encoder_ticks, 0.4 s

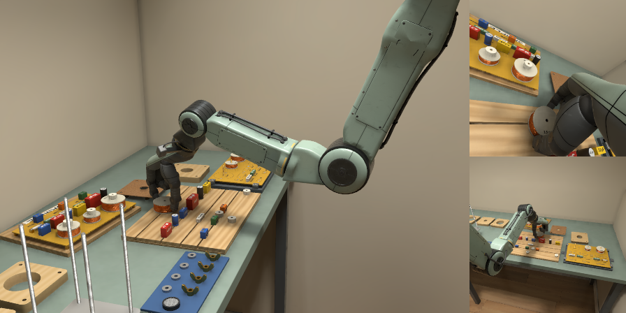R joints -1 14 94 -15 -74 23, 673 -18 39, 0 0 -100, 93 -38 0, 37, tips 20 18 149, 19 95 150, 7 53 89, -13 49 79. Torso joints 669. Camera 57 906 503, 39 -87 -30, -91 -41 -1
2034,2208,3117,1883,1209,2311,37,20,18,149,19,95,150,7,53,89,-13,49,79,669

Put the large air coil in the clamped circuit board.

2034,2208,3117,1883,1209,2311,20,20,29,148,21,83,149,8,53,83,-13,49,73,669
